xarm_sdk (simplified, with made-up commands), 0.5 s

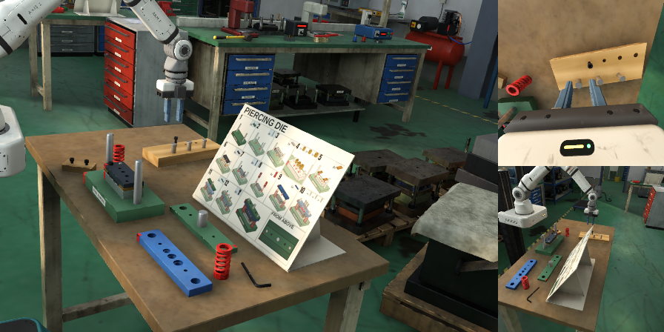R 636 114 139, -1 0 -100, 99 12 -1, 31. Base. Camera 40 -1427 652, 47 80 -37, 88 -46 11
arm.set_servo_cartesian([635.6, 113.8, 139.1, -179.6, -0.2, 96.8])
arm.set_gripper_position(238)
base.move(0.0, 0.0, 0.0)

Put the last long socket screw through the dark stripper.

arm.set_servo_cartesian([658.4, 133.9, 94.5, -180.0, -0.3, 101.6])
base.move(-0.2, 0.0, 0.0)
